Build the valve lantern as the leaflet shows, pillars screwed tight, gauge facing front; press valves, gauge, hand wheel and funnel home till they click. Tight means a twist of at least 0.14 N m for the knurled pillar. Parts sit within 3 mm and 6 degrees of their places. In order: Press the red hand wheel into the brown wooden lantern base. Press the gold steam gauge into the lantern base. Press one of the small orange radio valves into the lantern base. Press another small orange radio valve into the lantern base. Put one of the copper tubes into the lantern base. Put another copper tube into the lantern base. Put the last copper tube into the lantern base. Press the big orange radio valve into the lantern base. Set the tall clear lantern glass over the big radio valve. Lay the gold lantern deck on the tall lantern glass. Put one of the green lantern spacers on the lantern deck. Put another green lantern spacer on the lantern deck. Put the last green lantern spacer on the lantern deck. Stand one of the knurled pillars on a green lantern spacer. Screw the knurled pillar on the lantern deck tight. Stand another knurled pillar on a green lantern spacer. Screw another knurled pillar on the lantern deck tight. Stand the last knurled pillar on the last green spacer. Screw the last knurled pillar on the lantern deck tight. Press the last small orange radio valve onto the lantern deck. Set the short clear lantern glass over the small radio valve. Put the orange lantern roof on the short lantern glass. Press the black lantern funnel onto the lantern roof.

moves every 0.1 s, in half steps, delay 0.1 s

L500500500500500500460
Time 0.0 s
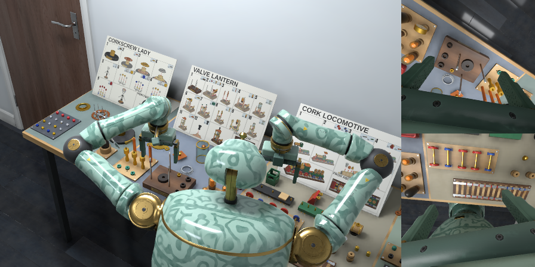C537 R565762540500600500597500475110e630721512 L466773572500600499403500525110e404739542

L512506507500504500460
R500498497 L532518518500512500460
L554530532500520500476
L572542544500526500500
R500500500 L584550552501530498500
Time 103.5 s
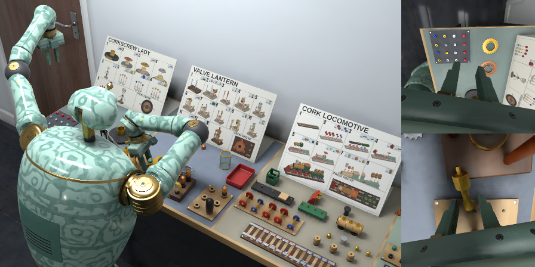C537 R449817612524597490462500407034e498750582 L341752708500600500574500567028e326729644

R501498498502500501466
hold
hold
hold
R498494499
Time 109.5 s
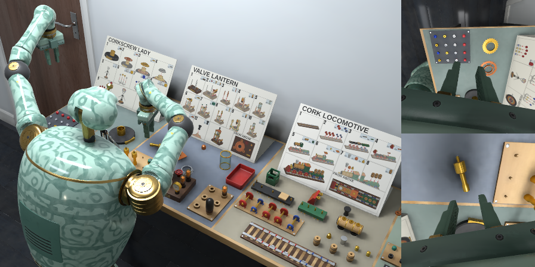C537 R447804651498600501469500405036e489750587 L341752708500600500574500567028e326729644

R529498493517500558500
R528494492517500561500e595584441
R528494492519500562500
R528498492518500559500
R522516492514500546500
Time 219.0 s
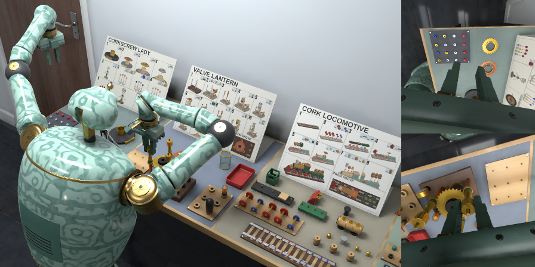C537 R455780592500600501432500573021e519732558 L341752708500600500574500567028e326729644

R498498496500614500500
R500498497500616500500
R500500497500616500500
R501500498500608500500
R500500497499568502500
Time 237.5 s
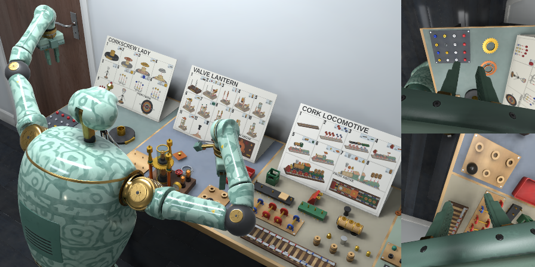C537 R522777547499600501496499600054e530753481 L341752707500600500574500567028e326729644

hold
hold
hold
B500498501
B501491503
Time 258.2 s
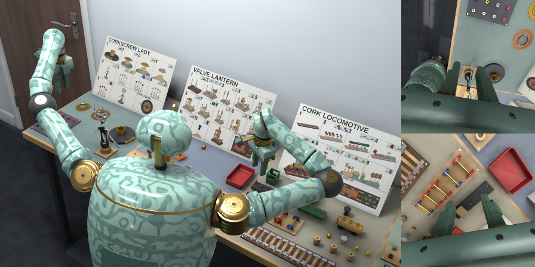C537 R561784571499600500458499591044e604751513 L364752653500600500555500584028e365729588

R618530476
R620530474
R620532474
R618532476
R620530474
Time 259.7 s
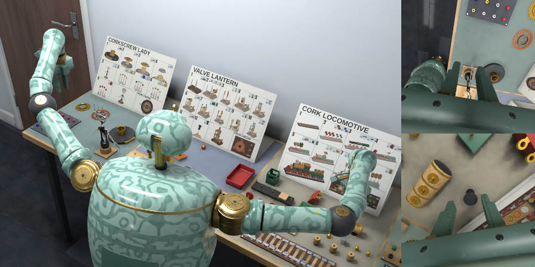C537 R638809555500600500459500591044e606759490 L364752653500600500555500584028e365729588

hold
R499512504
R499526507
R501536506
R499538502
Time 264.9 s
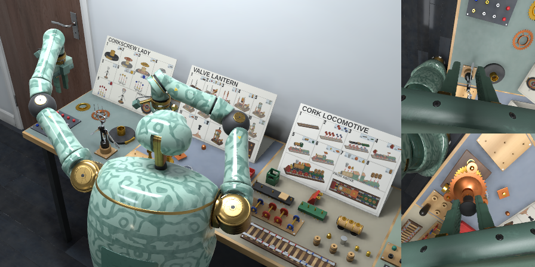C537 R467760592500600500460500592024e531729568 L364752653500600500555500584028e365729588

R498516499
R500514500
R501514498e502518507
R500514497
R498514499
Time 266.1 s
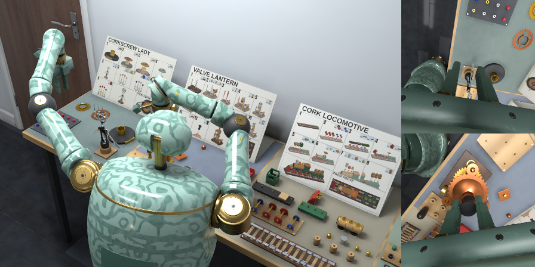C537 R467764592500600500460499592024e532733570 L364752653500600500555500584028e365729588

R500494497
R500490497
hold
hold
hold
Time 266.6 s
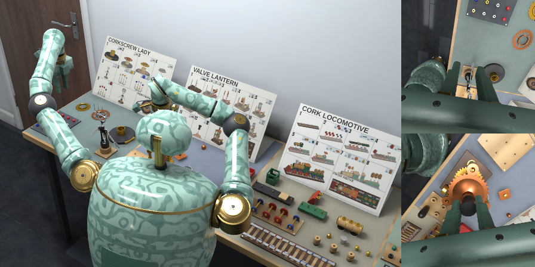C537 R467763591500600500460500592024e531732569 L364752653500600500555500584028e365729588

R500504500
R500510500
hold
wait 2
R501500498500500500514
hold
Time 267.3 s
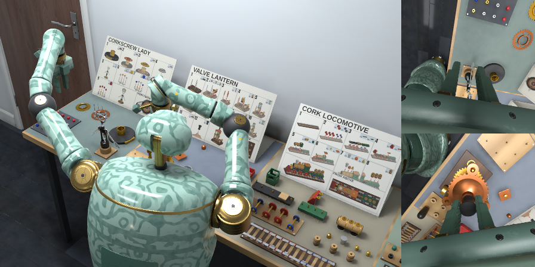C537 R467764592500600500460500592027e532733570 L364752653500600500555500584028e365729588

hold
R500500497
R500484497
R500456500
R516432490
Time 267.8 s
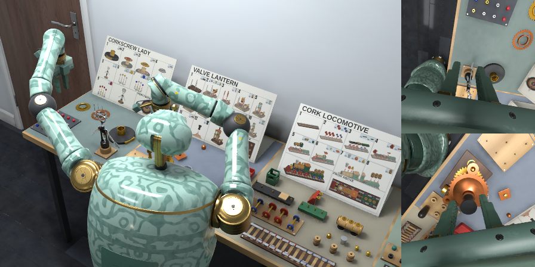C537 R467760592500600500460500592038e531729568 L364752653500600500555500584028e365729588

R546422476
R577438463
R598468451
R598490451
R581496458
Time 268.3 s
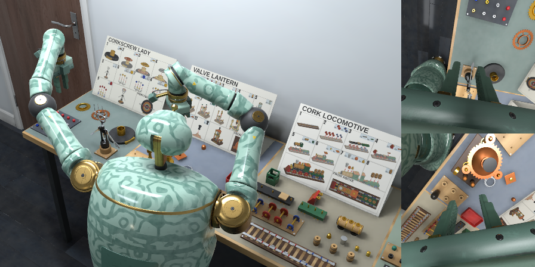C537 R487747581499600501460499592038e550722561 L364752653500600500555500584028e365729588

R553498471
R523500488
hold
hold
hold
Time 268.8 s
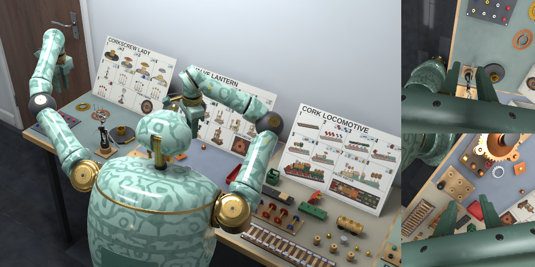C537 R494747578500600500460500592038e557722558 L364752653500600500555500584028e365729588

hold
hold
hold
hold
R500498497
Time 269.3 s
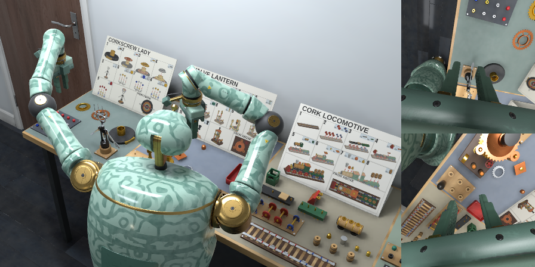C537 R494747578500600500460500592038e557722558 L364752653500600500555500584028e365729588

hold
hold
hold
hold
hold
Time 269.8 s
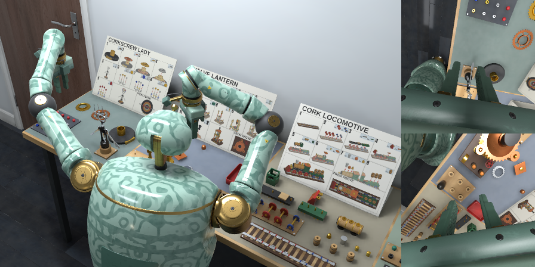C537 R494747578500600500460500592038e557722558 L364752653500600500555500584028e365729588

done
